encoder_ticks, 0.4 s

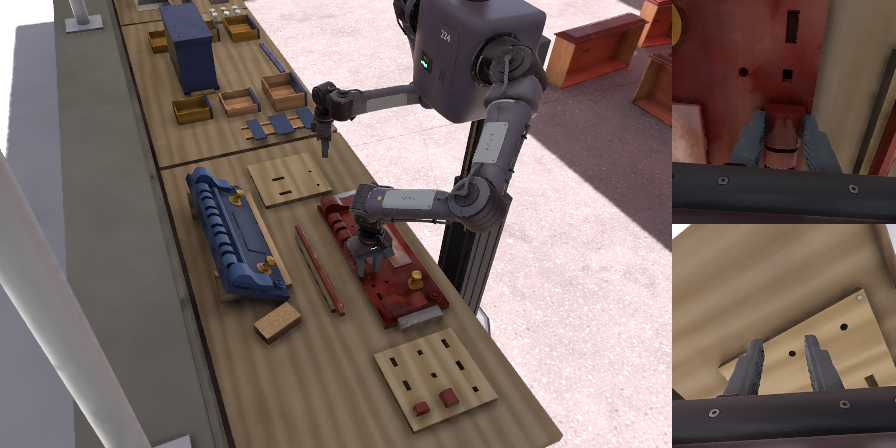R joints -21 1 8 113 64 -94 -44, 291 -340 104, 0 0 -100, 44 90 0, 37. L joints 51 40 -93 95 -61 -31 47, 361 158 49, 0 0 -100, 100 0 0, 33. Torso joints 945. Base. Camera 827 1035 1137, -28 -68 -68, -93 38 1
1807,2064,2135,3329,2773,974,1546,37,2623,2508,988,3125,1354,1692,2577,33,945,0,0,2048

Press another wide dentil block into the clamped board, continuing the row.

1808,2065,2135,3329,2773,974,1547,37,2612,2499,984,3101,1375,1692,2564,0,945,0,0,2048
